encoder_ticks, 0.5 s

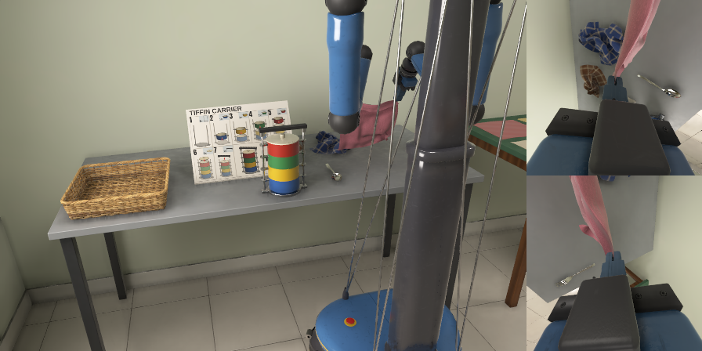R joints -8 -8 134 -4 -98 -82, 448 -177 265, 47 0 -88, 88 -1 47, 2. L joints -33 0 125 -15 -101 -63, 451 40 266, 47 0 -88, -88 1 -47, 2. Torso joints 806. Base. Camera -1108 702 715, 89 -17 -42, -21 -98 -4
1953,1958,3570,2002,933,1110,2,1668,2052,3475,1876,894,1326,2,806,0,0,2048

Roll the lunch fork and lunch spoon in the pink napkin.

1953,1958,3570,2002,933,1110,5,1668,2051,3475,1875,895,1326,0,806,0,0,2048
